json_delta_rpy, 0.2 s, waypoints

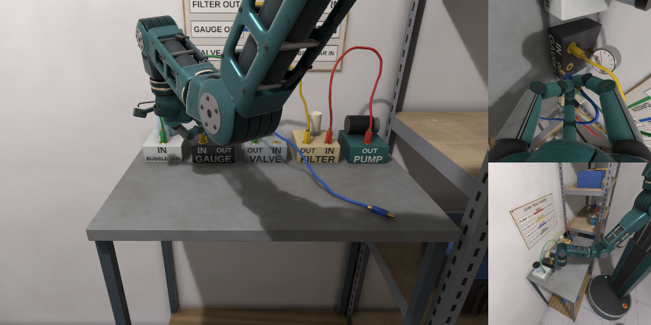R 562 -175 114, 20 -70 -68, 14 -67 73, 1, tips 0 -1 147, 12 7 152, -11 6 152. Base. Camera -38 253 384, 66 -61 -45, -68 -73 0

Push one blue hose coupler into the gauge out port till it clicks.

{"arm": {"position": {"x": 6.5, "y": -42.7, "z": -0.8}, "rotation": {"roll": -7.9, "pitch": 2.1, "yaw": 3.9}, "grip": 0.04, "thumb": {"thumb_x": 0.0, "thumb_y": 7.5, "thumb_z": -4.8}, "index": {"index_x": -22.0, "index_y": -13.0, "index_z": -15.0}, "middle": {"middle_x": 23.0, "middle_y": -13.0, "middle_z": -16.1}}, "base": {"forward": 0.2, "left": 0.0, "turn_left": 0.0}}
